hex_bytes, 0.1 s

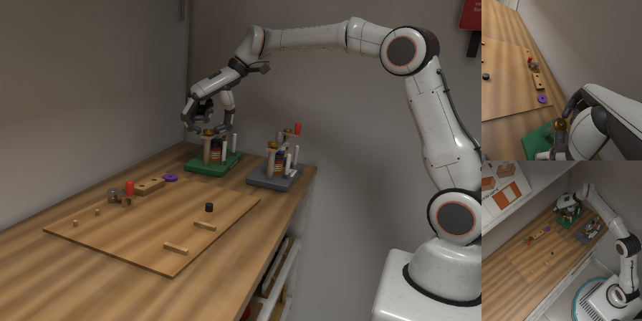R -67 302 1128, 0 100 3, -96 1 -28, 18, tips 24 39 154, 24 94 157, 9 62 105, -14 57 92, -30 55 84. Base. Camera 1276, 3 31 95, 100 -9 0

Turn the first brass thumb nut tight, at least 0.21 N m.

8008087FA8068067A7DDA800800800800800800800800800800800800800800800800800800
